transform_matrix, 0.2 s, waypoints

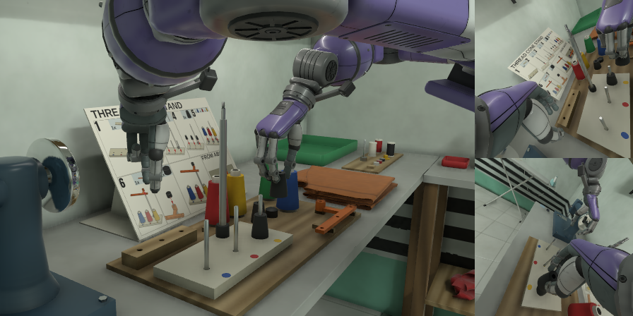R 419 43 161, 0 0 -100, 28 96 0, 19, tips 16 29 124, 24 64 125, 6 64 125, -10 42 59. L 516 273 183, 0 0 -100, -77 64 0, 35, tips 15 -22 124, 24 -72 125, 6 -72 125, -10 -40 66. Base. Camera 41 734 360, 55 -81 -21, -82 -57 1
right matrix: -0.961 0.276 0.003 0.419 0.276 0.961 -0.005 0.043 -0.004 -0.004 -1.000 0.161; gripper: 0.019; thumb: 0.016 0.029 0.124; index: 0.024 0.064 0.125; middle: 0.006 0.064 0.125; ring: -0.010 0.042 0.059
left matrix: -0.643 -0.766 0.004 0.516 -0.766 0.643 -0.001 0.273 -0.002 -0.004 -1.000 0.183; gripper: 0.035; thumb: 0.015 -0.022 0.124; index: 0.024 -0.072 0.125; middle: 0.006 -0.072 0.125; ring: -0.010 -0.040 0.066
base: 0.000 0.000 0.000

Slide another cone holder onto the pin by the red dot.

right matrix: -0.951 0.309 0.003 0.425 0.309 0.951 -0.005 0.091 -0.004 -0.004 -1.000 0.175; gripper: 0.005; thumb: 0.016 0.037 0.122; index: 0.023 0.061 0.124; middle: 0.006 0.059 0.124; ring: -0.010 0.042 0.057
left matrix: -0.643 -0.766 0.005 0.517 -0.766 0.643 -0.002 0.273 -0.002 -0.005 -1.000 0.182; ring: -0.010 -0.040 0.067
